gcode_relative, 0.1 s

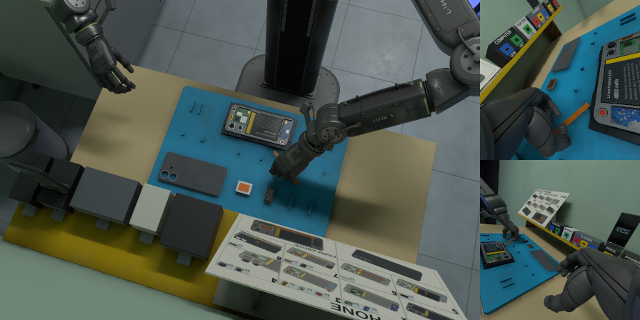R 430 -321 143, 1 50 -87, 87 42 25, 43, tips 13 11 105, 18 67 105, 3 67 105, -10 67 102, -23 69 92. L 507 94 20, 0 0 -100, -76 65 0, 7, tips 14 -26 90, 15 -53 91, 5 -37 62, -9 -34 55, -18 -33 50. Base. Camera 855 113 1068, -30 -12 -95, -28 96 -3

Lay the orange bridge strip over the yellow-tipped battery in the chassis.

T1 G91 G1 X0.0 Y0.0 Z0.0 A0.0 B0.0 C0.0 S42.9
T2 G91 G1 X0.0 Y0.6 Z-3.8 A0.0 B0.0 C0.0 S6.7
